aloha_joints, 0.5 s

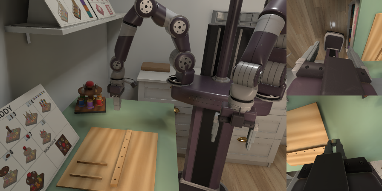R joints 63 15 35 111 2 18 12, 199 -461 894, 1 1 -100, -98 -22 -1, 16. L joints -21 14 27 98 0 41 21, 410 55 982, 0 0 -100, 0 -100 0, 94. Torso joints 713. Base. Camera 1037 -24 1377, -86 -31 -41, -36 93 4
[-0.363, 0.252, 0.464, 1.707, 0.001, 0.719, 0.362, 1.00, 1.108, 0.262, 0.617, 1.942, 0.036, 0.320, 0.208, 0.17, 0.713, 0.000, 0.000, 0.000]

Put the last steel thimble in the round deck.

[-0.363, 0.252, 0.464, 1.708, 0.000, 0.719, 0.363, 1.00, 1.376, 0.403, 0.479, 1.697, -0.001, 0.558, 0.025, 0.00, 0.713, 0.000, 0.000, 0.000]
